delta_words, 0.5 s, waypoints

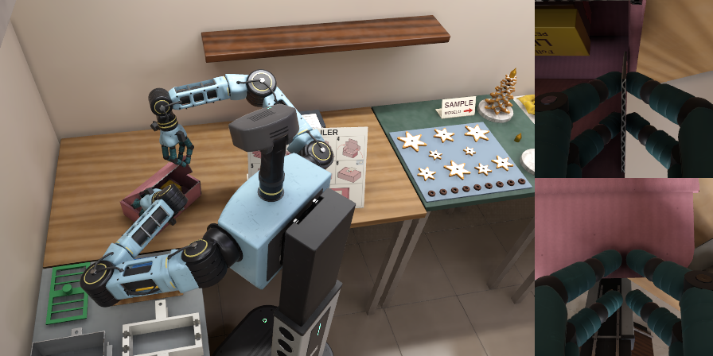R -248 1111 1099, 20 97 -14, 59 -1 81, 3, tips 18 -9 131, 19 10 131, -19 9 131, -19 -9 131. L -374 1219 1001, -58 67 46, -61 1 -79, 0, tips 18 7 130, 19 -6 130, -19 -6 131, -19 7 130. Base. Camera 1351, 2 73 68, 100 -3 0

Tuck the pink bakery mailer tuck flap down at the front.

R left 2 tipaway 0 open 1t500498501i500500500m500500500r500500500 L right 3 up 3 near 3 ccw 2 tipleft 1 open 22t500517500i500484500m500482500r500516500 B500500500
